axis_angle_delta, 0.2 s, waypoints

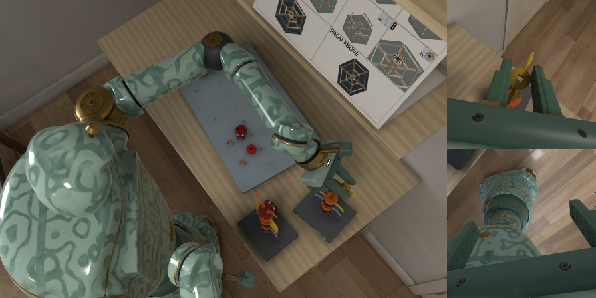R 282 -159 293, 0 0 -100, 0 -100 0, 110. L 613 13 270, 59 -40 -70, -55 -83 1, 25. Base. Camera 399 -243 1187, -6 40 -92, 99 -10 -11

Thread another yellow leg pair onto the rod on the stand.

left position: -0.4 0.2 -0.1; gripper: 1.5
base: 0.0 0.0 0.0
